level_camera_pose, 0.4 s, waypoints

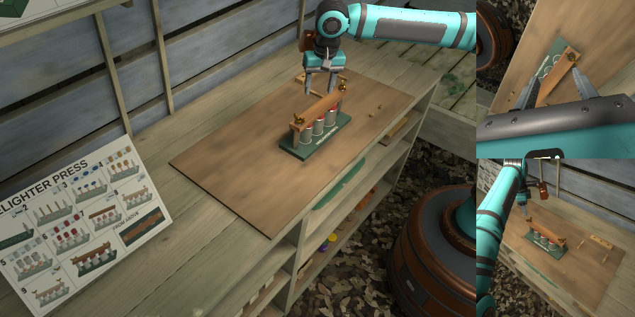R 243 680 986, -1 100 -1, -100 -1 -8, 59. Camera 960, 0 70 71, 100 0 0
R561670496499600499400499492059

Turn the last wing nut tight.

R562669496499600499400499492059
